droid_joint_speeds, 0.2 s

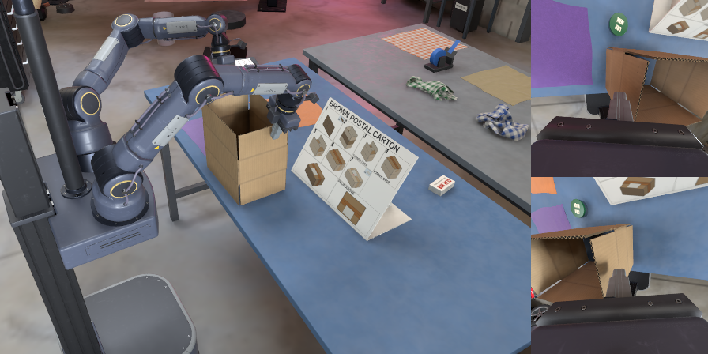R joints 3 37 4 71 -3 75 2, 549 -190 270, -6 34 -94, -1 -94 -34, 0. L joints 29 57 71 72 129 -88 -145, 551 142 269, -6 -34 -94, -1 -94 34, 0. Torso joints 569. Base. Camera -128 -1262 1083, 41 68 -61, 86 -51 1

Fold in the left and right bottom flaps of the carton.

[-0.06, 0.03, 0.01, 0.03, 0.01, -0.07, 0.06, 0.96, -0.08, 0.04, -0.03, 0.03, -0.02, 0.06, 0.08, 1.00, 0.000, 0.000, 0.000, 0.00]
